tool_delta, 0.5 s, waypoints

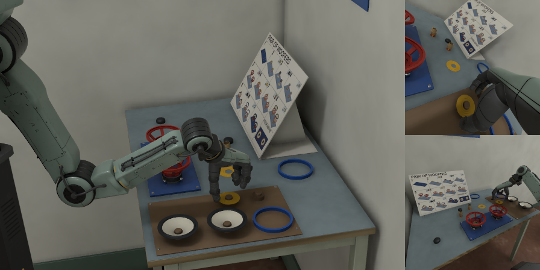R 29 954 1442, 1 100 1, 71 -1 71, 74, tips 19 9 149, 31 102 150, 8 103 150, -13 49 79. Base. Camera 999, -2 48 88, 100 5 0

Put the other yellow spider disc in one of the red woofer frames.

R500500524500500494501t500500500i500500500m500500500r500500499 B500500500
